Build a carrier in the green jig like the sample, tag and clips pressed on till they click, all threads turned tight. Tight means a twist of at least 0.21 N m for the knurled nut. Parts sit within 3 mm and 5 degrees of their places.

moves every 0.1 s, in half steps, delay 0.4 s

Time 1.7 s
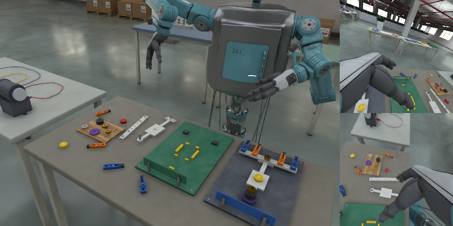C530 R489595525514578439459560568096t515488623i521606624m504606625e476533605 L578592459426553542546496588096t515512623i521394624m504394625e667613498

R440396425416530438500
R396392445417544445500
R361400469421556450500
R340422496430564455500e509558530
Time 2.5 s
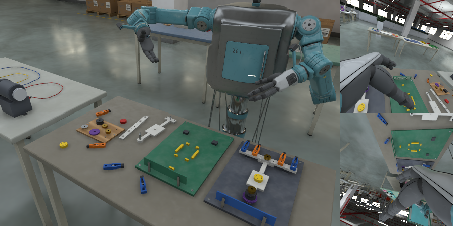C530 R472559495508461408539586467096t515488623i521606624m504606625e475561618 L578592459426553542546496588096t515512623i521394624m504394625e667613498

R443508509496538453500e498486493
R458524508501534450500e496488492
R465538510509532450500e496488492
R475552513515528450500
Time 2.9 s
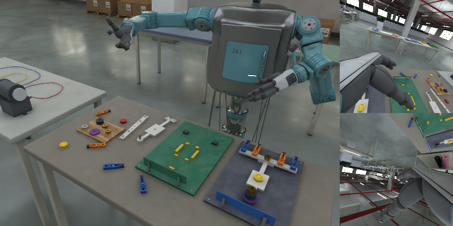C530 R443553500456447427539562432096t515488623i521606624m504606625e476563620 L578592459426553542546496588096t515512623i521394624m504394625e667613498

R483560516521524452500
R487564523523524453500
R486562531523524453500
R484556537522522455500
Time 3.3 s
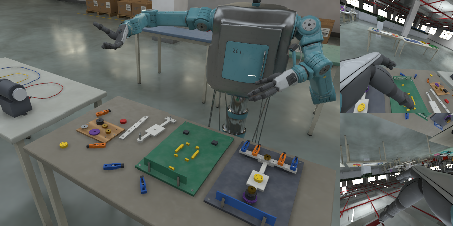C530 R432560503425471441541550423096t515488623i521606624m504606625e475561619 L578592459426553542546496588096t515512623i521394624m504394625e667613498

R485548541522518457500
R491542541519516458500
R500536542519512460500
R507530538516508463500
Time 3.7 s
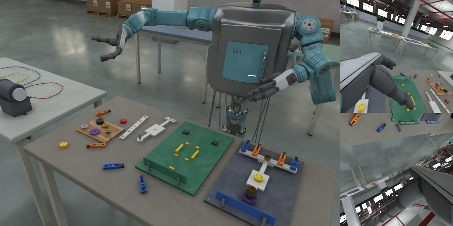C530 R429575509412509454544547424096t515488623i521606624m504606625e475559618 L578592459426553542546496588096t515512623i521394624m504394625e667613498

R513524531513504464500e499496504
R514518528510502468500e499494502
R518514522509500471500e499496502
R519510519508498475500e499500502
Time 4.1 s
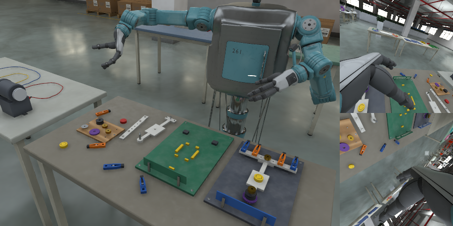C530 R428585519415541466551544426096t515488623i521606624m504606625e475560619 L578592459426553542546496588096t515512623i521394624m504394625e667613498

R519506514505496478500e499500502
R515502511503496482500e499498502
R512502510504498489500e497498501
R508500507502498492500e499500502
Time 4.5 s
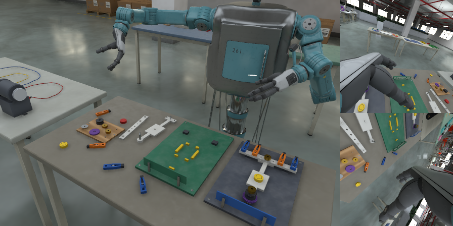C530 R432589524427561470560537429096t515488623i521606624m504606625e475559619 L578592459426553542546496588096t515512623i521394624m504394625e668613498

Re500500500
hold
hold
Le510494495
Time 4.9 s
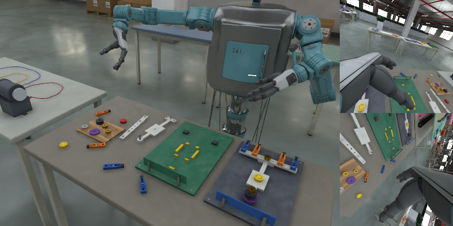C530 R435590527435570470565531431096t515488623i521606624m504606625e475559620 L578592459426553542546496588096t515512623i521394624m504394625e667613498

Le534480485
Le551466478
Le556456475
Le554452475
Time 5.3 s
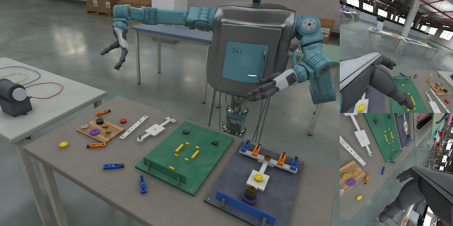C530 R436590527436571470566531431096t515488623i521606624m504606625e475559620 L578592459426553542546496588096t515512623i521394624m504394625e668613498

L500500500e549450477
Le537458482
hold
hold
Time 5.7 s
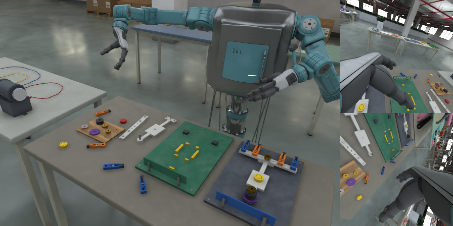C530 R436590527436571470566531431096t515488623i521606624m504606625e475559620 L578592459426553541546496588096t515512623i521394624m504394625e679604493

R500500500
hold
hold
R500504500 L500502500
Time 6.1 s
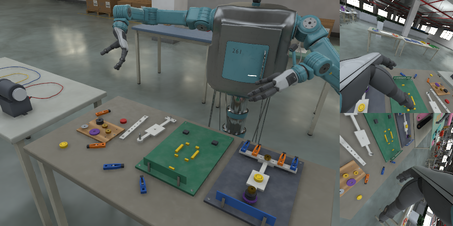C530 R436590527436571470566531431096t515488623i521606624m504606625e475559620 L578592459426553542546496588096t515512623i521394624m504394625e684599491

R500510500e500510500 L500510500e500510500
R500522500e501524498 L500522500e498524499
R500532500e499540497 L500532500e499536497
R498540499e499552496 L501540498e499544497
R500548500e499558496 L501550498e498550499
R501552498e499558497 L498554499e499552502
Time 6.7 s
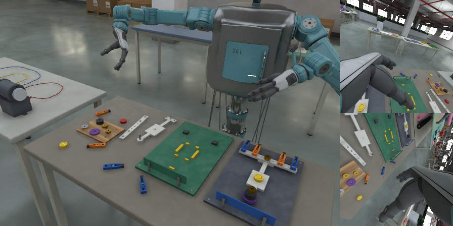C530 R436592527436571470566531431096t515488623i521606624m504606625e475562620 L578594459426553542546496588096t515512623i521394624m504394625e684601491

R500548500e499556496 L500548500e498548499
R500542500e499554496 L500542500e499544496
R500542500e499556496 L500542500e499544496
R498542499e500556494 L500542500e499544496
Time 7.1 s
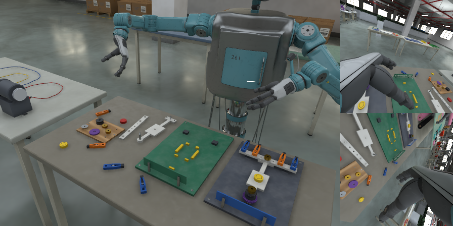C530 R436601527436571470566531431096t515488623i521606624m504606625e475573619 L578603459426553542546495588096t515512623i521394624m504394625e684612491

R500540500e498554493 L500540500e499544496
R500542500e500556494 L500542500e499544496
R500540500e498556493 L500540500e500544494
R500540500e499560491 L501542498e500546494
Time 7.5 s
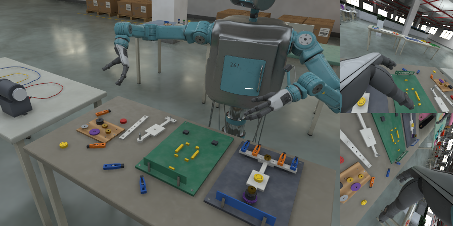C530 R436611527436571470566531431096t515488623i521606624m504606625e475585618 L578613459426553542546496588096t515512623i521394624m504394625e684621490

R500544500501502498500e499562491 L501542498e500546494
R500544500e499562489 L500542500e500546494
R500544500500500500500e501564490 L500544500e500546494
R500542500e501564490 L500544500e500546494
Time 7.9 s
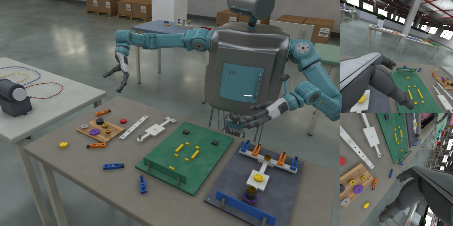C530 R436620527436571470566531432096t515488623i521606624m504606625e475598617 L578622459426553542546496588096t515512623i521394624m504394625e684631489

R500542500e501562490 L500542500e500546494
R500542500e501564490 L500542500e500546494
R500542500e500564487 L500542500e500546494
R500540500e500566485 L499540502e500546494
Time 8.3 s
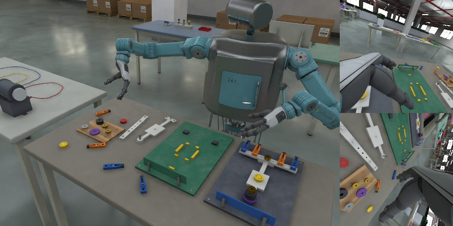C530 R436630527436571470566530431096t515488623i521606624m504606625e475612615 L578631459426553542546495588096t515512623i521394624m504394625e684641488

R499536502e500562485 L499536502e499544491
R499528502e498556485 L499526502e498540487
R499516502e500542487 L500516500e499526489
Re500522492 L502506501e499510496
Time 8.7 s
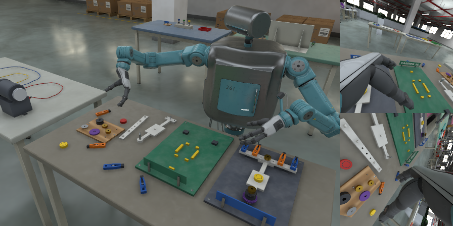C530 R436639527436571470566530431096t515488623i521606624m504606625e476626613 L578640459426553541546496588096t515512623i521394624m504394625e684651487

hold
R502504501500500500500
hold
hold
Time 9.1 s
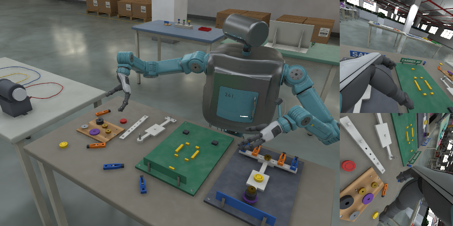C530 R436643527436571470566530431096t515488623i521606624m504606625e475635610 L578645459426553542546496588096t515512623i521394624m504394625e684657485

hold
Ri499500500m500493500
R500500500i497500500m500467494
Ri495500500m501444473
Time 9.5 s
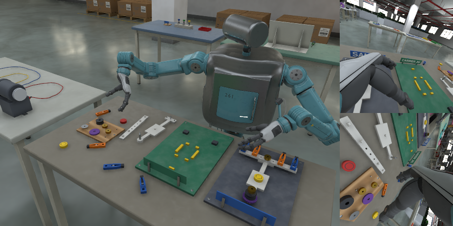C530 R436643527436571470566530431096t515488623i521606624m504606625e475635610 L578645459426553542546496588096t515512623i521394624m504394625e684657485

Ri495500500m502448456
Rm502470460
Rm501491477
Rm500498492
Rm500499494
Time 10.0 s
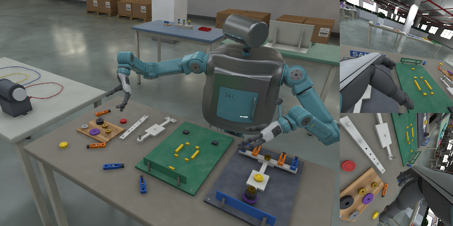C530 R436643527436571470566530431080t515488623i517605624m504561611e475635610 L578645459426553542546496588096t515512623i521394624m504394625e684657485

hold
hold
hold
R525502501503502490500t500501500i500495501 L518502483482500490500
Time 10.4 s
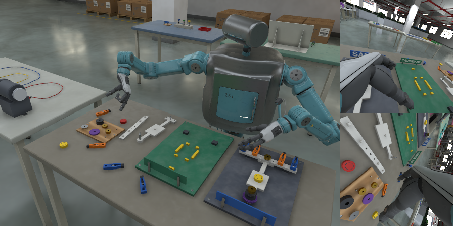C530 R436643527436571470566530431072t515488623i515605624m506544578e475635610 L578645459426553542546496588096t515512623i521394624m504394625e684657485

R553502504508502480500t500506502i500490502 L537504463464502480500
R580504504514502469500t500511501i500490501 L557506444446500471500
R597508503516502461500t500508501 L571512432432494464500
R606514504517502457500t500505500 L577514428426488462500
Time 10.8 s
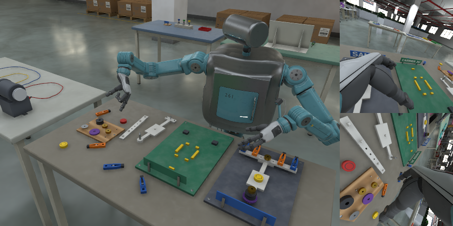C530 R436644527437571470566530431071t515488623i515605624m506543575e475635610 L579645459426554541546496588096t515512623i521394624m504394625e685656484

R609520507517500457500t500501500i500497500 L578518430425484464500
R607528506519498458500t500502500i500500501 L576522429427478467500
R603538505519498458500i500501500 L574524431430472470500
R595552504519496460500i500501500e503504505 L567524439437470474500
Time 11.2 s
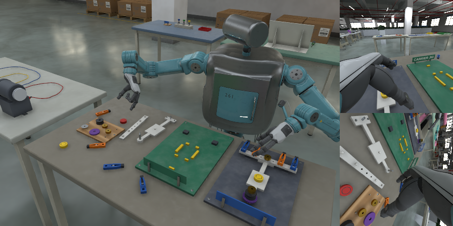C530 R455645528455587479571520433056t515497625i515594625m506543574e475633609 L592648445441580510547524585096t515512623i521394624m504394625e695648485

R585564503517496465500 L556524448448472480500
R562570503512496474500 L542524459460478486500
R537570501507498483500 L528522471473484492500
R516562501 L515512486487490496500
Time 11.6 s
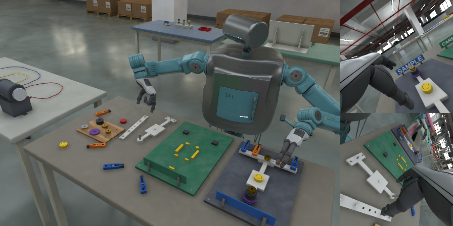C530 R479652530483598492576508435054t515499625i515594626m506543574e475633610 L609653428465583457542555572096t515512623i521394624m504394625e702649493

R506548502
R502526501500500500500
hold
R498500499
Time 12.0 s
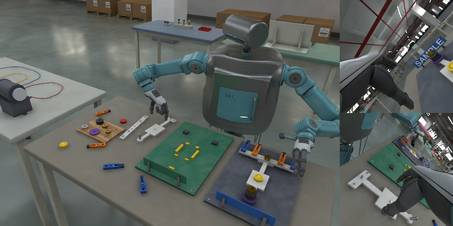C530 R491667531500600500578500437054t515500625i515594625m506543574e477638611 L618657420479572433539569562096t515512623i521394624m504394625e701656499

hold
R500502500
R500512500
R498524499
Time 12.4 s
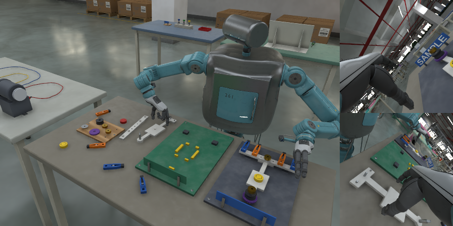C530 R491672531500600500578500437054t515500625i515594625m506543574e478639611 L618657420480571432538569562096t515512623i521394624m504394625e701656499

R498530499499498497500
R500530500
R500526500500500500500
R500520500
R500510500
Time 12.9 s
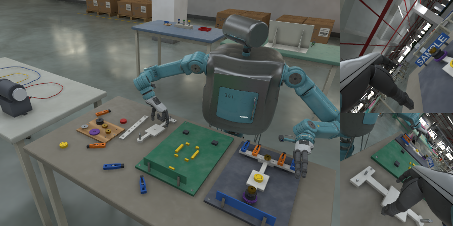C530 R491675531500600500578500437054t515500625i515594625m506543574e478641612 L618657420480571433538569562096t515512623i521394624m504394625e701656499

hold
hold
R500502500
R500506500
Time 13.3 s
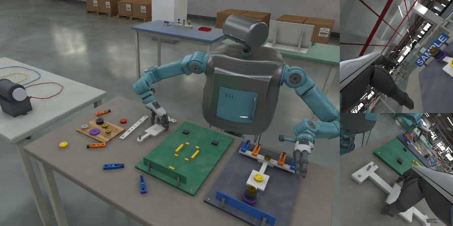C530 R491680531501600500578499438054t515500625i515594625m506543574e479642612 L618657420480571433538569562096t515512623i521394624m504394625e701656499

R500506500
R500500500
hold
hold
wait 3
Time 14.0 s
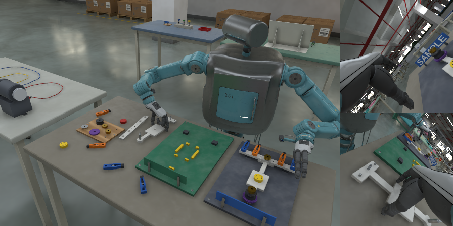C530 R491680531501600500578499438054t515499624i515594625m506543574e479642612 L618657420480571433538569562096t515512623i521394624m504394625e701656499

hold
Re491476503
Re485458508
Re488464505
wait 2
Rt500501500i500499500
R500500500500498500500t500505500i500495500
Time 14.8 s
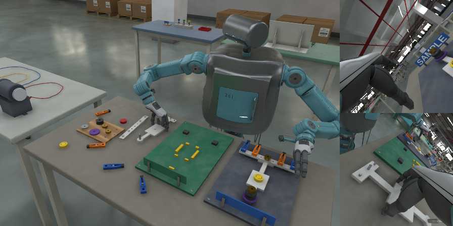C530 R491680531500600500578500438054t515499624i515594625m506543574e477636613 L618657420480571433538569562096t515512623i521394624m504394625e701656499

hold
R500500500500500500500t500505500i500495500
Rt500504500i500494500
Rt500504500i500494500
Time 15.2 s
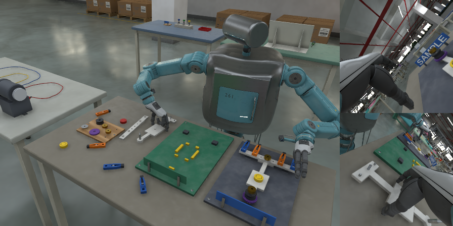C530 R491680531501600500578499438052t515500625i515593625m506543574e477636613 L618657420480571433538569562096t515512623i521394624m504394625e701656499

Rt500504500i500494500
Rt499500500i500499500
Rt500512500i500488500m500500498
Rt501525498i502475497m500500497
R500494500t502535495i503466494
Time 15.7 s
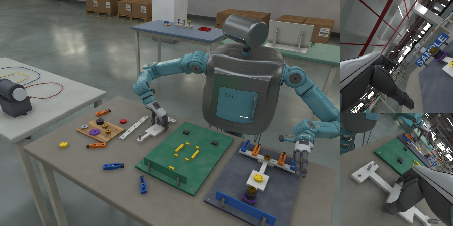C530 R491680530501600500578499438044t515505624i515586625m506543574e477636613 L618657420480571433538569562096t515512623i521394624m504394625e701656499

R500484500m501500497
R500472500t503535494i503466493m501500497
R503462497m500500497
R517450480m500500497
R530444463497498501500
R535460461497496501500m500500497e468422467
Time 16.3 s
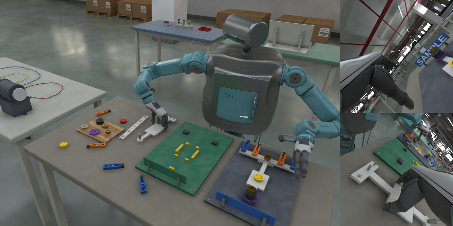C530 R491678531501600500578499438041t515508625i515584625m506543571e477635613 L618657420480571433538569562096t515512623i521394624m504394625e701656499

R532478464497496501500
R529488467497498501500m500500497e476360463
R525490468e491352453
R527492467497498501500e499392441
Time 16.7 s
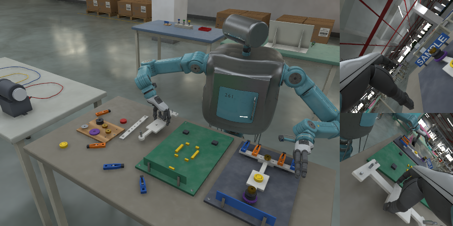C530 R495668525500600499579499439041t516508625i515584625m506543567e472624608 L618657420480571433538569562096t515512623i521394624m504394625e701656499

R535490454t501534494m500501498e502422432
R557490432495496503500e509424398
R576494411492494504500e520428368
R587500401493492502500
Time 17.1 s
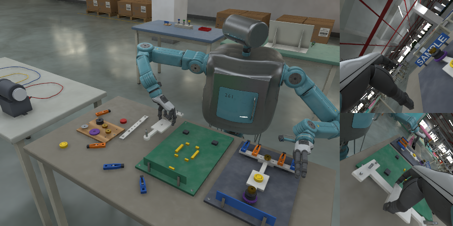C530 R501665519498600498580500440041t516508625i515584625m506543564e469596597 L618657420480571433538569562096t515512623i521394624m504394625e701656499

R584506405493494502500
R574512416493494502500
R558520434e527508412
R533532460496498501500e513520445
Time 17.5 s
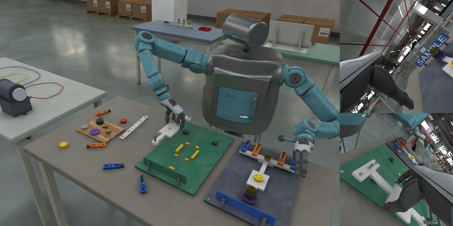C530 R514664503496600495582501443041t515508625i515584625m506544563e473581572 L618657420481571433538569562096t515512623i521394624m504394625e701656499

R511532485e504518472
R501518496e501508490
Re501500498
hold
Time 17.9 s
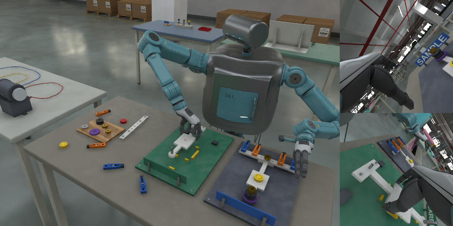C530 R528667487495600493584501446041t515508625i515584625m506544563e479581552 L618657419480571433538569562096t515512623i521394624m504394625e701656499

hold
R498476499
R500450500
R502432501e494482532
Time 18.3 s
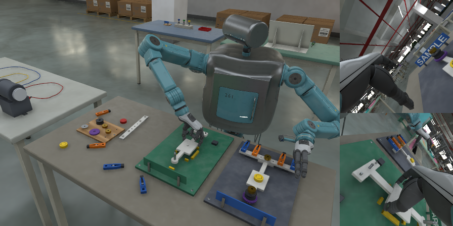C530 R529671486495599492584500446041t515508625i515584625m506544563e479582551 L618657420480571433538569562096t515512623i521394624m504394625e701656499

R500424500e494484534
R498422499
R500422500
R500424500
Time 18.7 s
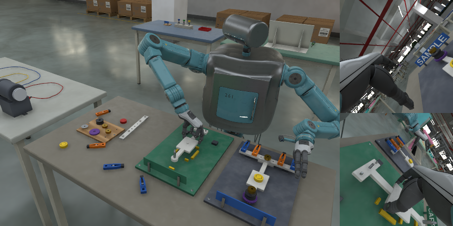C530 R529664486495599491584500446041t515508625i515584625m506544563e479579555 L618657420480571433538569562096t515512623i521394624m504394625e701656499

R500428500
R500442500
R500456500
R501476498
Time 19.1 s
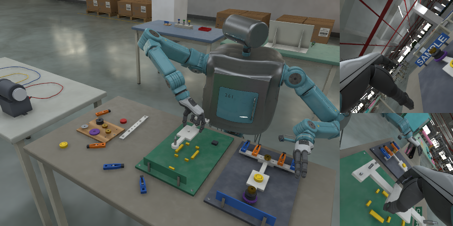C530 R529647486495599491584500446041t515508625i515584625m506544563e479575561 L618657420480571433538569562096t515512623i521394624m504394625e701656499

hold
R500500500
hold
hold
